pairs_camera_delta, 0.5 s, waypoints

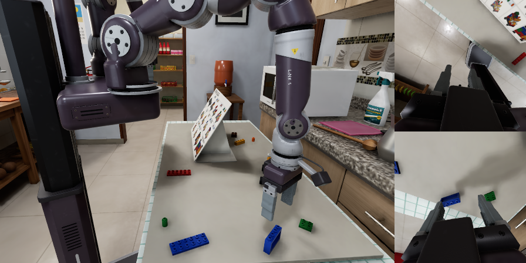R 205 189 534, 0 94 35, 78 -22 59, 78. L -247 -266 1079, -1 94 34, 48 30 -82, 40. Base. Camera 1262, 1 -94 -34

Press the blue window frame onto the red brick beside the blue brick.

R: position x=-13 y=+29 z=-33 rotation rx=-0.7 ry=-7.9 rz=-3.2 | L: position x=+0 y=+0 z=-1 rotation rx=+0.1 ry=+0.0 rz=+0.0 | base forward=+0 left=+0 turn_left=+0.0
